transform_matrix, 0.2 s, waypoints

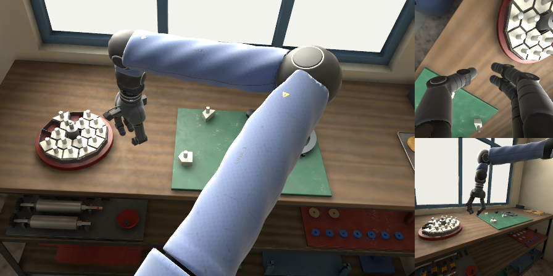R 754 -71 119, 9 10 -99, 72 69 13, 28, tips 0 -26 176, 15 24 178, -15 24 178. Base. Camera -4 -320 986, 67 1 -74, 9 -99 7
matrix: -0.693 0.715 0.086 0.754 0.720 0.686 0.099 -0.071 0.012 0.130 -0.991 0.119; gripper: 0.028; thumb: 0.000 -0.026 0.176; index: 0.015 0.024 0.178; middle: -0.015 0.024 0.178
base: 0.000 0.000 0.000

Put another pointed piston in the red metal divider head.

matrix: -0.628 0.773 0.088 0.758 0.778 0.623 0.082 -0.140 0.008 0.120 -0.993 0.119; index: 0.015 0.025 0.178
